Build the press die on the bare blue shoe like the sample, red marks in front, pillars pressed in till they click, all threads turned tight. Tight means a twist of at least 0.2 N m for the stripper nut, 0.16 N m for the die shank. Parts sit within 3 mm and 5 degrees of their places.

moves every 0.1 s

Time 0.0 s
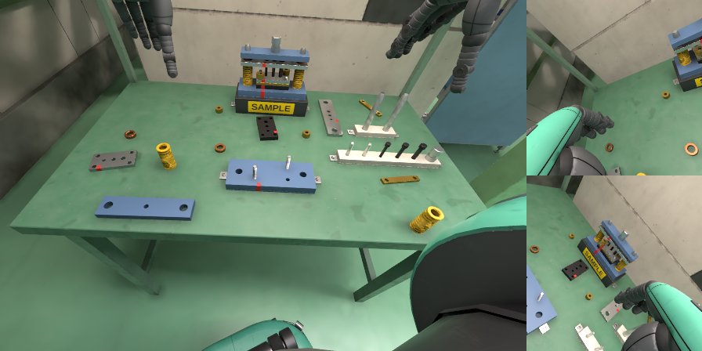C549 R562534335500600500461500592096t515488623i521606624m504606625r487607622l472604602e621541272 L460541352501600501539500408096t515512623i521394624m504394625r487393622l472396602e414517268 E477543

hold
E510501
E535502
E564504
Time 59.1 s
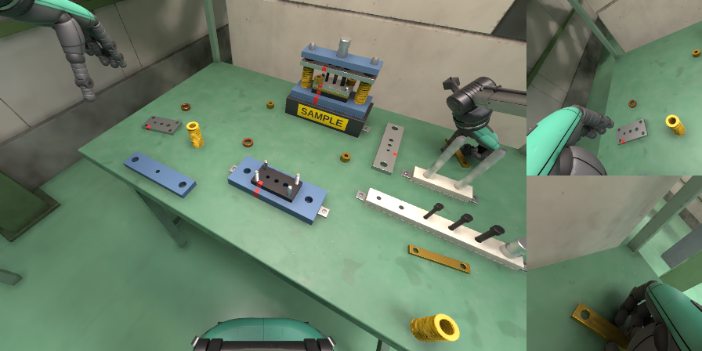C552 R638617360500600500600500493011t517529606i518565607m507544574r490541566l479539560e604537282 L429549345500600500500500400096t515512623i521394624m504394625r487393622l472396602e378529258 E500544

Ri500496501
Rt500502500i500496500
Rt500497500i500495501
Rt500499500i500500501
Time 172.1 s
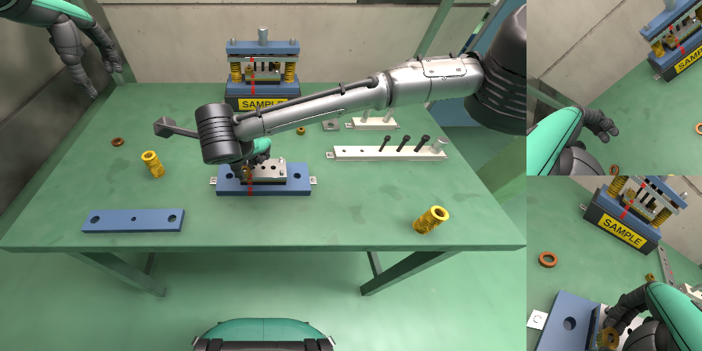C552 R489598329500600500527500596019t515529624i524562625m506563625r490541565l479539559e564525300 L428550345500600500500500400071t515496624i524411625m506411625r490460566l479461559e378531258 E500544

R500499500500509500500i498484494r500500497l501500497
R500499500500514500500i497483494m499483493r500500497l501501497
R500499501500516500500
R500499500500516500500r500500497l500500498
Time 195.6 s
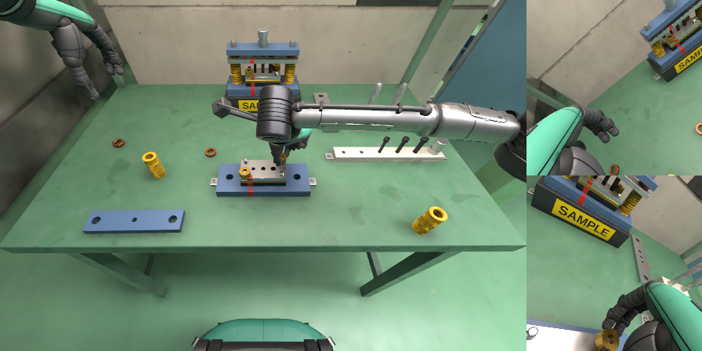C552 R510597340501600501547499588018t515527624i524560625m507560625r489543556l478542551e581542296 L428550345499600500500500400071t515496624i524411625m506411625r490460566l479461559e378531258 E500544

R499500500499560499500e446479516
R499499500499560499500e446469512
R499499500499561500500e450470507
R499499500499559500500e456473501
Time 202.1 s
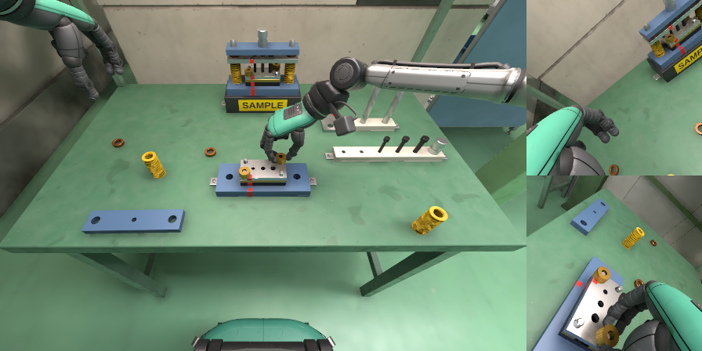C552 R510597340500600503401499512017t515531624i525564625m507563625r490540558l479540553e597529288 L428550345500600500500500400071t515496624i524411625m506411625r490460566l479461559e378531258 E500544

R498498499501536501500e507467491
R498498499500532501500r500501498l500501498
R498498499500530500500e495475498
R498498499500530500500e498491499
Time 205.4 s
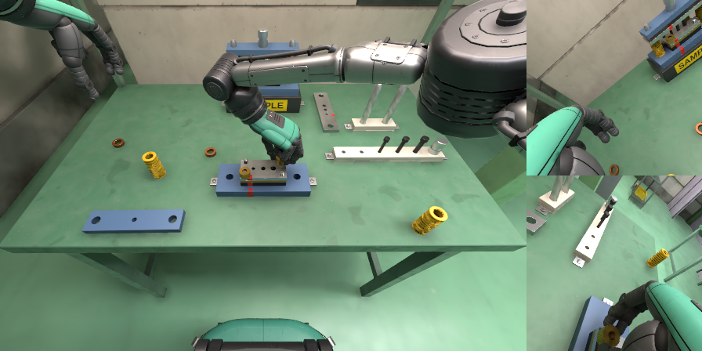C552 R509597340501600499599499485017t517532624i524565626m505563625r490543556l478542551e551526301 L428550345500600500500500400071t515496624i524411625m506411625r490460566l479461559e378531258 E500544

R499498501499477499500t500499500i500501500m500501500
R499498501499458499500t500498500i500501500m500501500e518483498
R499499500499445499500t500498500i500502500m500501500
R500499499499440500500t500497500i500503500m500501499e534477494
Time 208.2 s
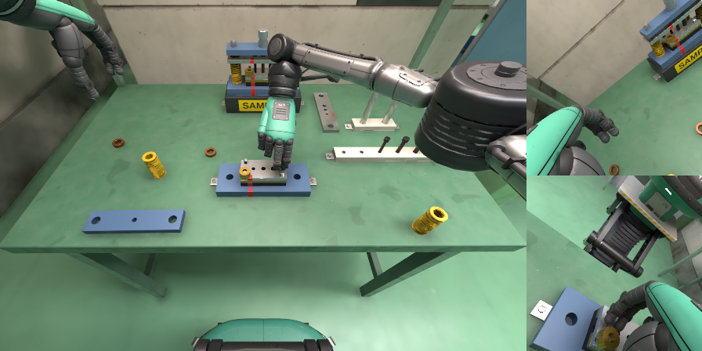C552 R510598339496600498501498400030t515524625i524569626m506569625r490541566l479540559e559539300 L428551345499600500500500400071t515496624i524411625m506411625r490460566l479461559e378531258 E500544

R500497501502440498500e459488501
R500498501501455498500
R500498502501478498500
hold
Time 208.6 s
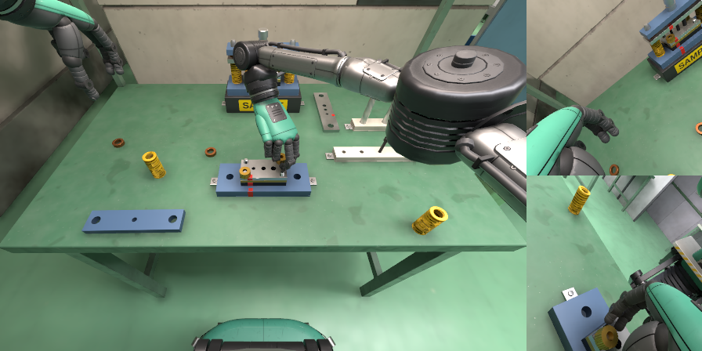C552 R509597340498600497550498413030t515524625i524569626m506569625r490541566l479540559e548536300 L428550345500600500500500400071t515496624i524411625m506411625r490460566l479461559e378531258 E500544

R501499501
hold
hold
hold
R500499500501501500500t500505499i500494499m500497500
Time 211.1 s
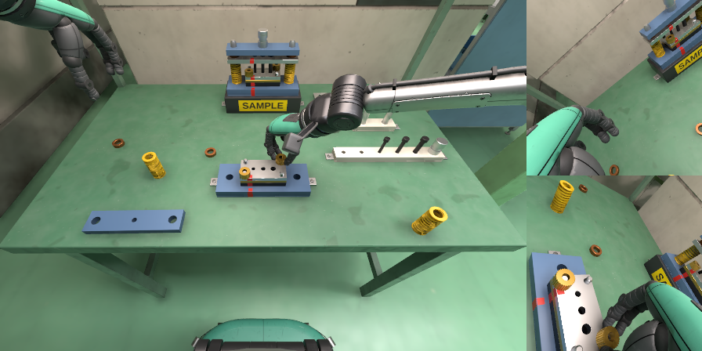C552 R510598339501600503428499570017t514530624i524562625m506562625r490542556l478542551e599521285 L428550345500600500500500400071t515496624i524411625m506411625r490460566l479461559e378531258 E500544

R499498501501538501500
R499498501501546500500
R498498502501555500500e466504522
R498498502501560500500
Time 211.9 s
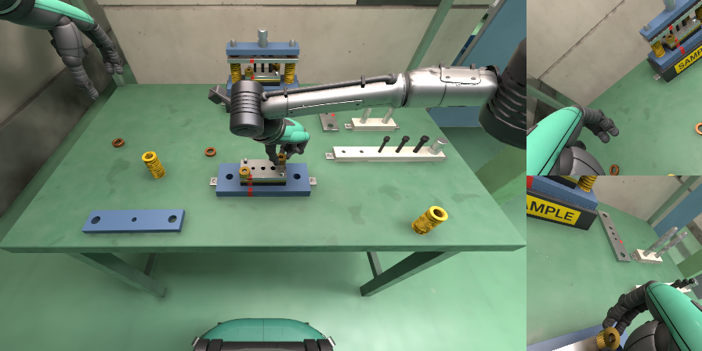C552 R510598340502600501576498565017t513530624i524561625m506562625r490543556l478542551e571529299 L428550345499600500500500400071t515496624i524411625m506411625r490460566l479461559e378531258 E500544

R499499500499561500500e451501507
R499499500499561500500e454494503
R499499500499556500500e459491501
R499498500499536500500e474494500
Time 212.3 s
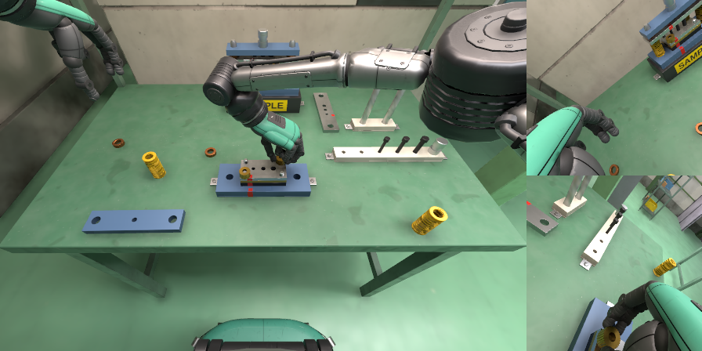C552 R510598340502600499599498488017t513531624i524562625m506563625r490543556l478542551e553527301 L428550345499600500500500400071t515496624i524411625m506411625r490460566l479461559e378531258 E500544

Rt507520493
hold
hold
R500500500500500500500
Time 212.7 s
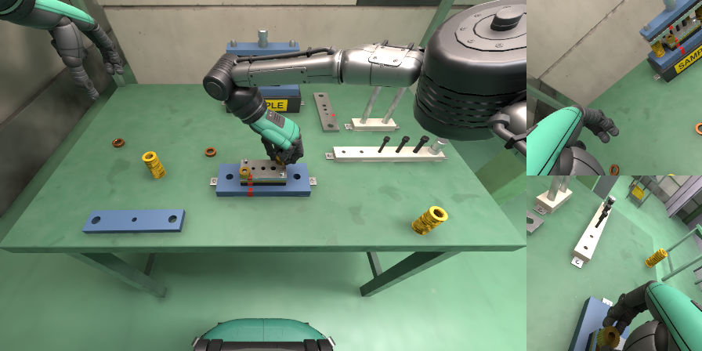C552 R510598340502600499599498483017t514531624i524563625m506563625r490543556l478542551e551527301 L428550345500600500500500400071t515496624i524411625m506411625r490460566l479461559e378531258 E500544

hold
hold
hold
R499499500498494500500t505517495i498490497m500492497
R499498500498486500500t502507498i499496499m500497499
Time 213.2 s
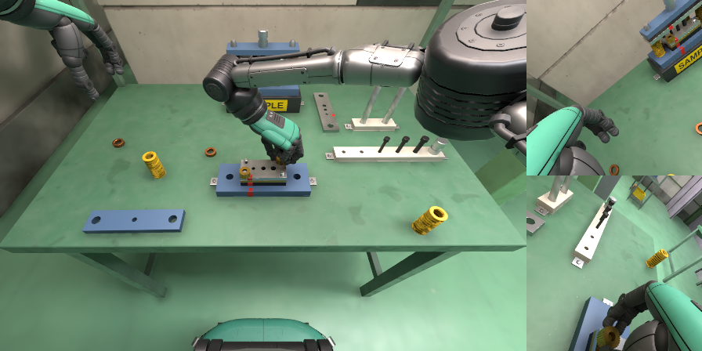C552 R510598340502600499599498486017t514531624i524563626m506563625r490543556l478542551e551527301 L428550345500600500500500400071t515496624i524411625m506411625r490460566l479461559e378531258 E500544

R499498501499468500500t499500500i500500499m500501500
R499498501500450500500t499499500i500501500e522479498
R499498500500441499500t500498500i500502500m500501500
R499498498499440499500t500498499i500503500m500501499e536478493
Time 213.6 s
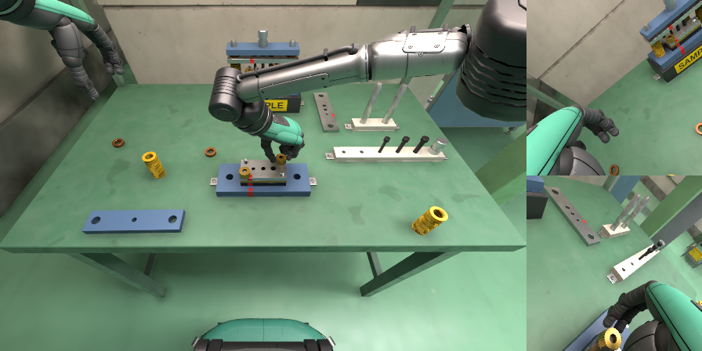C552 R510597340503600500588497548022t514528624i524564626m506566626r490543556l478542551e560519299 L428550345500600500500500400071t515496624i524411625m506411625r490460566l479461559e378531258 E500544

R499499498499440499500t500496500i500505500m500503500r500500501
R500500499500441499500t500496500m500504499r500499502l500499501e545485487
R501500499500441499500t501498501m500503500r500498506l501498505e547487483
R501499499500441499500m500501500r500499504l500499504
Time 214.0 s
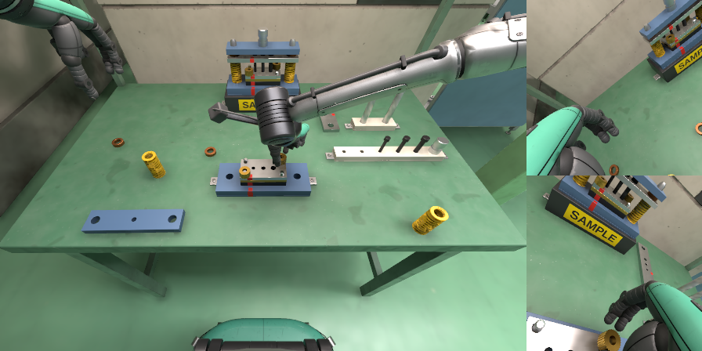C552 R510597340504600502518497598030t514524624i524569626m506570625r490542558l478541552e578512294 L428550345500600500500500400071t515496624i524411625m506411625r490460566l479461559e378531258 E500544

R501499499500442500500r500497504l501499506e544497479
R501501499499444500500r500498504
R501500500499455500500l501499504e520493486
R501499501500468501500l500500502e504486492
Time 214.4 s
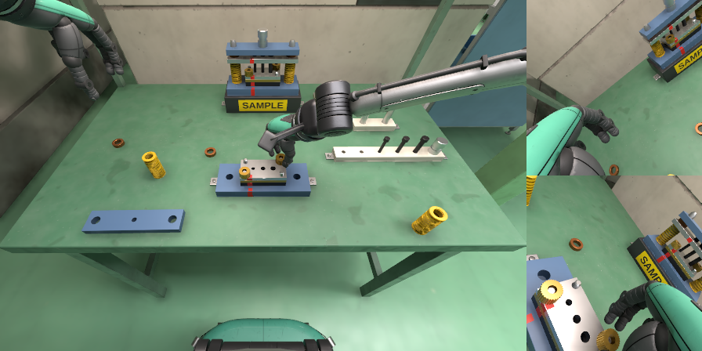C552 R509597339503600503443499582030t515525625i524569626m506570625r490539564l479539558e592510287 L428550345500600500500500400071t515496624i524411625m506411625r490460566l479461559e378531258 E500544

R500499501500475501500r500501501l500500501
R500499501500476500500r500501501e500495498
R501500501500476500500r500501501e508513500
R502501501500475500500e518535500 Le500500500
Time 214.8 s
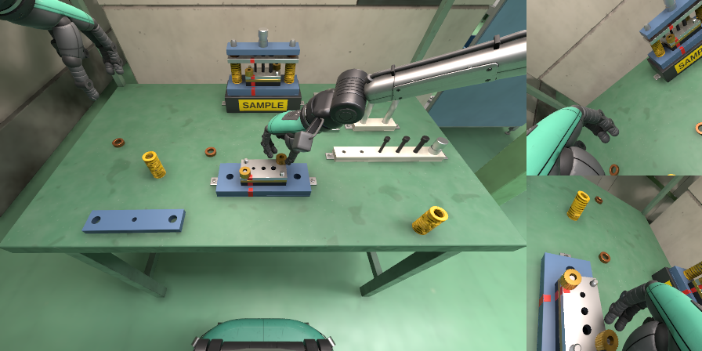C552 R510597339501600504420498560030t515525625i524569626m506570625r490540565l479539559e593509286 L428550345500600500500500400071t515496624i524411625m506411625r490460566l479461559e378531258 E500544

R502500501500473499500r500500501e521548500
R502500501500472499500e512548502
R502501500500471500500e504543503
R501501500500463500500e494543507
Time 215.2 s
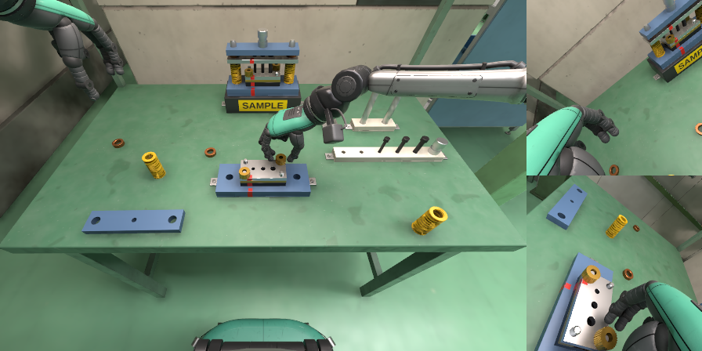C552 R510597340499600504402499519030t515524625i524569626m506570625r490540566l479539559e599528286 L428550345500600500500500400071t515496624i524411625m506411625r490460566l479461559e378531258 E500544

R501501500500452499500
R501501500500445499500
R499499501500441500500
R498500500499440499500e440504524
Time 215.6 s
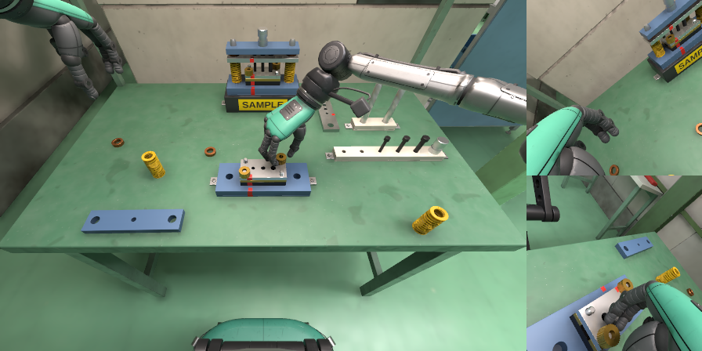C552 R510597340497600502416499445030t515524625i524569626m506570625r490540566l479539559e585539294 L428550345499600500500500400071t515496624i524411625m506411625r490460566l479461559e378531258 E500544

R498499499500440499500e435494521
R499499500501440498500
R499499501501439498500
R499499501501439498500e445492503
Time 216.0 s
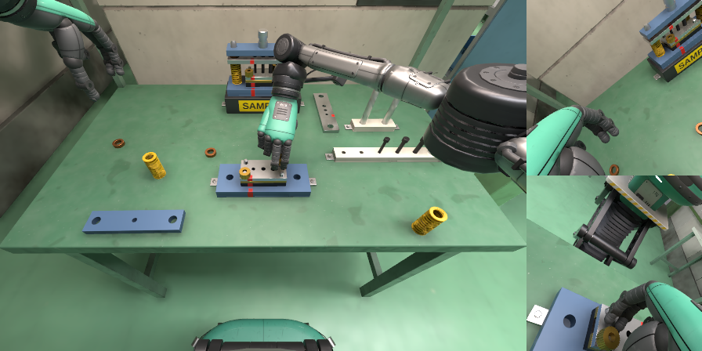C552 R510598340496600499490498401030t515524625i524569626m506570625r490540566l479539559e559539300 L428551345499600500500500400071t515496624i524411625m506411625r490460566l479461559e378531258 E500544

R499498501501440498500
R500497501501455497500e474489499
R501497501501479498500
hold
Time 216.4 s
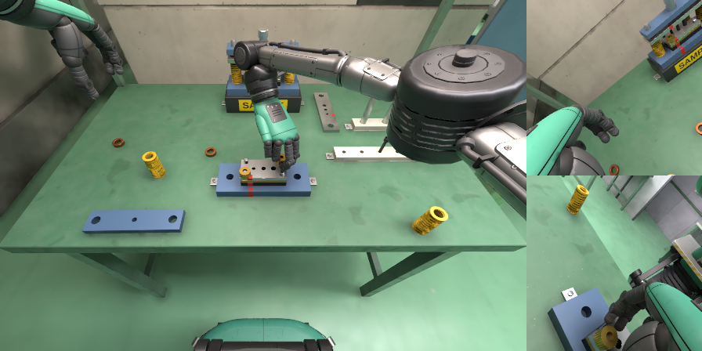C552 R510597339498600497549498413030t515524625i524569626m506570625r490540566l479539559e548535300 L428550345500600500500500400071t515496624i524411625m506411625r490460566l479461559e378531258 E500544

hold
R500500501501500499500
hold
Rt500504500i499496500m500497500
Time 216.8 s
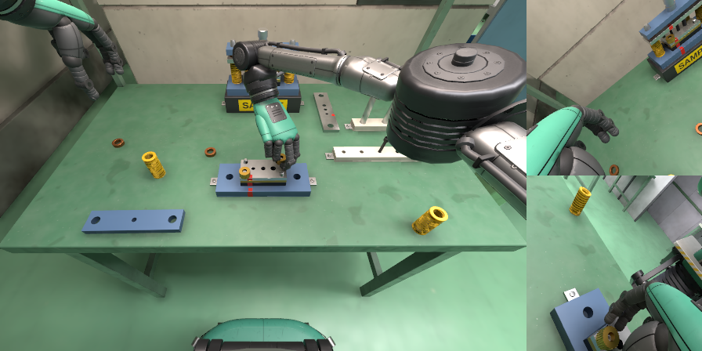C552 R510597340499600497550498413030t515524625i524569626m506570625r490540566l479539559e547535300 L428550345500600500500500400071t515496624i524411625m506411625r490460566l479461559e378531258 E500544

R500499500501501500500t500506500i499494500m500495500
R500499500501503500500t500506500i500494500
R500500500500506500500t500505500i500494500m500495500
R500500500500513500500t500500499i500499500m500495500
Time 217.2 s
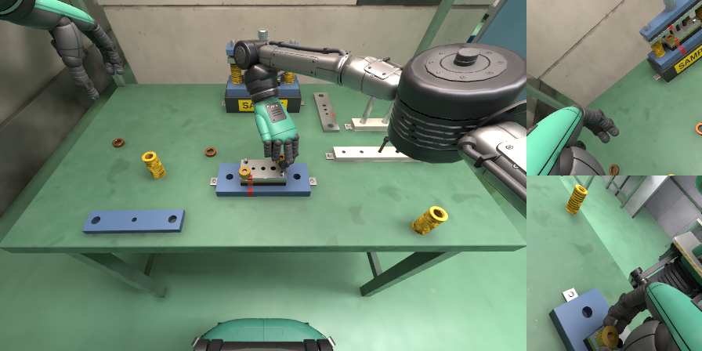C552 R510597340499600498546499411021t515529625i524565626m506565625r490540566l479539559e548535300 L428550345500600500500500400071t515496624i524411625m506411625r490460566l479461559e378531258 E500544

R501500500500531500500t500503499i499497499m500499500
R501501500500549501500t501512497i499493498m500497498r500500499l500500499e532504500
R502501500500559501500t502519495i499490497m500495497r500500497l500500497
R501499499500560501500t504523492i498487496m500491496l501500497e558501495
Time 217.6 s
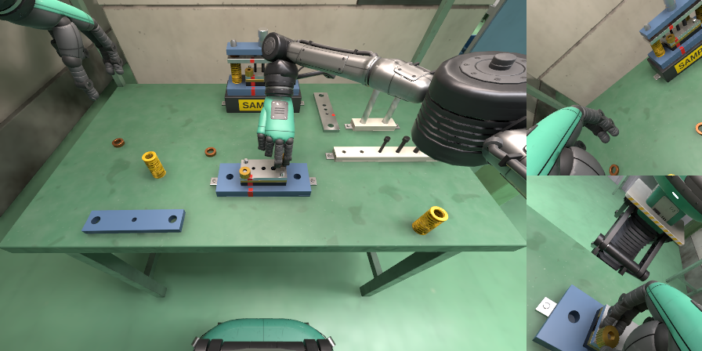C552 R510597340498600500485500401018t514531624i524564626m506563625r490540565l479539558e560537300 L428550345500600500500500400071t515496624i524411625m506411625r490460566l479461559e378531258 E500544

R500499499501560501500r500500497
R500499499501560501500m500491496r500500497l501501498e564497483
R500499499501561502500l500500498
R499499499501559502500r500500497l500500498e553489476
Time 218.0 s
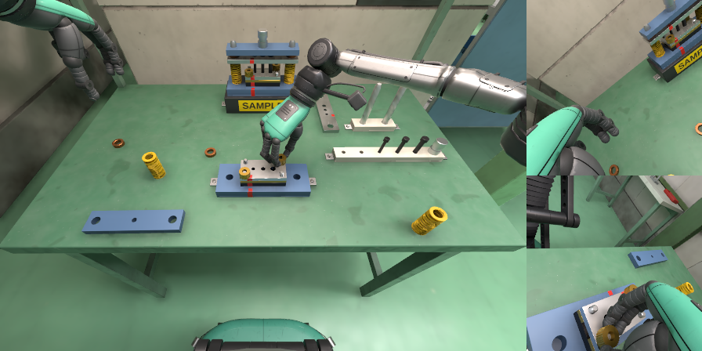C552 R510598340499600503414500449017t514531624i524563626m506563625r491540561l479540555e585536294 L428551345500600500500500400071t515496624i524411625m506411625r490460566l479461559e378531258 E500544

R499499499501554502500r500500497l500500498
R498498500501549502500e527475483
R497498500500543502500r499501498l500501498
R497498500500536501500e505468493
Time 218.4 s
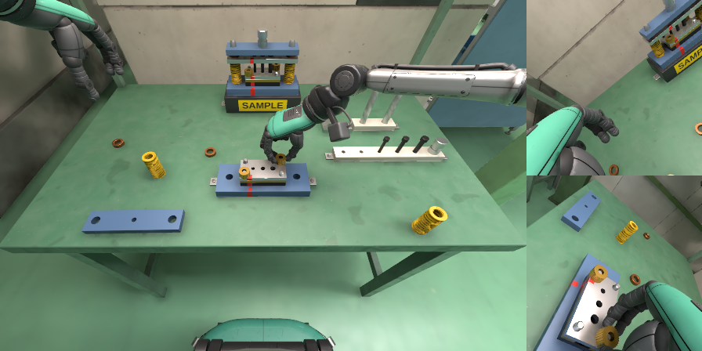C552 R510598340500600504402499520017t514530624i524563626m506562624r490540558l479540553e598527287 L428550345500600500500500400071t515496624i524411625m506411625r490460566l479461559e378531258 E500544

R497498500501531501500
R497498500501530501500t505523492r500501499l500501499e494476499
R497498500500531500500e499497500
R497498501500534500500e502516502
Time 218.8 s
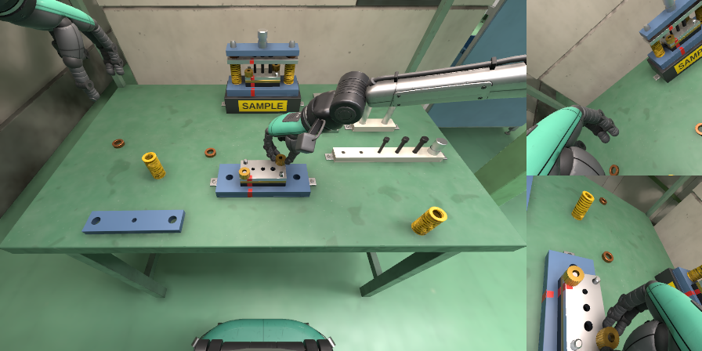C552 R510598339501600503421499561017t513530624i524562625m506562624r490541557l478541551e598519285 L428550345500600500500500400071t515496624i524411625m506411625r490460566l479461559e378531258 E500544

R497498502501536500500t507523492r500501499e499521505
R497498502502540500500
R497498502501549500500
R497498502501557501500e464504522
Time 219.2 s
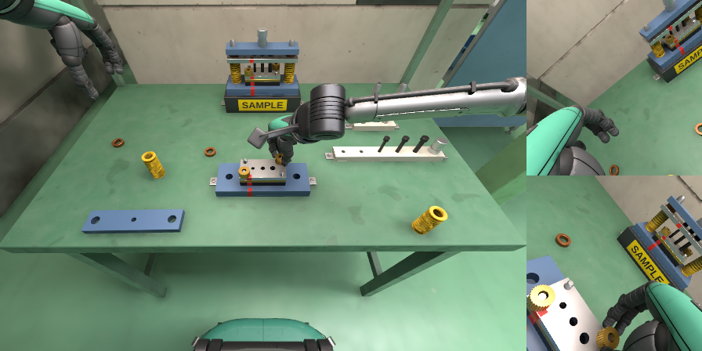C552 R509598339502600502470499595017t513530624i524562625m506562624r490542556l478542551e594525289 L428550345499600500500500400071t515496624i524411625m506411625r490460566l479461559e377531258 E500544

R497498503501560500500
R497498503501560499500e449507523
R497498503501561499500
R497498502501561499500e446509515
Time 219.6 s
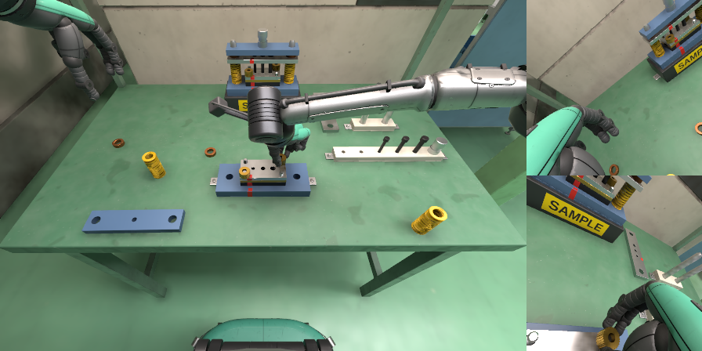C552 R510598340503600500554498584017t513530624i524562625m506562624r490542556l478542551e575529298 L428550345499600500500500400071t515496624i524411625m506411625r490460566l479461559e378531259 E500544

R498498502500561500500t509524492r500501499e449505510
R498499502500560500500e452500506
R499499501500560499500e455493502
R499498501500553499500e461490500
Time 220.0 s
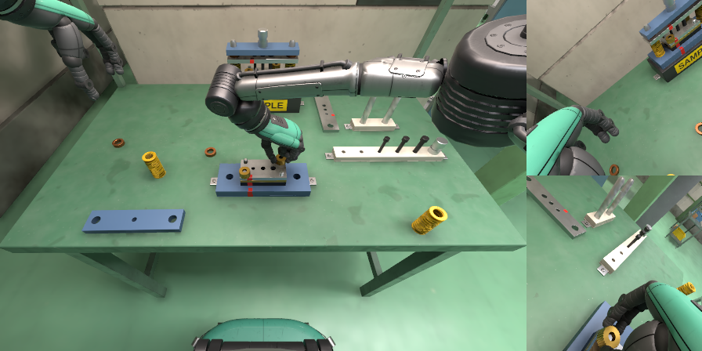C552 R510598340502600499598498522017t514531624i524563626m506563625r490543556l478542551e556529301 L428550345499600500500500400071t515496624i524411625m506411625r490460566l479461559e378531259 E500544

R499498502499531500500
R499498502499511500500
Rt506521492i497486495m499490496
R500498502500500500500
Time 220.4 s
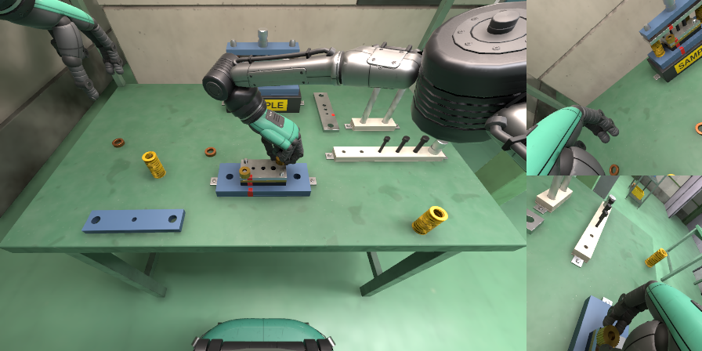C552 R510598340502600498599498483017t515532624i524564626m506564625r490543556l478542551e551528301 L428550345500600500500500400071t515496624i524411625m506411625r490460566l479461559e378531258 E500544

R500500500
hold
hold
hold
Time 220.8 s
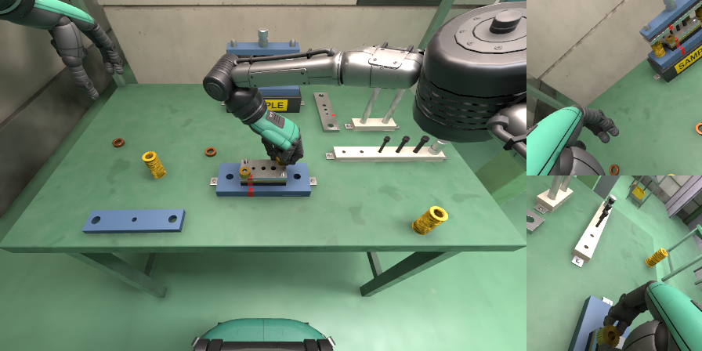C552 R510598340502600498599498483017t516531624i523564626m505563625r490543556l478542551e551528301 L428550345500600500500500400071t515496624i524411625m506411625r490460566l479461559e378531258 E500544

R500500500500500500500
hold
Rt503521493m501492497
hold
Rt502518494i499488496m500494497
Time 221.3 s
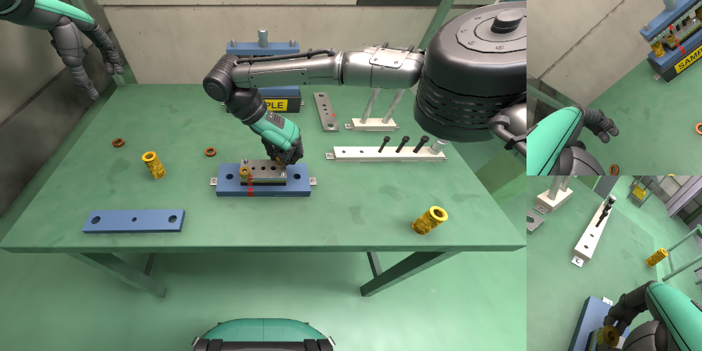C552 R510598339502600499599498483017t517531624i523564626m506563625r490543556l478542551e551528301 L428550345500600500500500400071t515496624i524411625m506411625r490460566l479461559e378531258 E500544

R500499501499495500500t501508498i500495499m500497499
R499498502499488500500t501500500i500501500m499500500
R499498502499472499500t500499500i499501500m500501500
R499498502500453499500t500498500i499501500m500501500e519480498
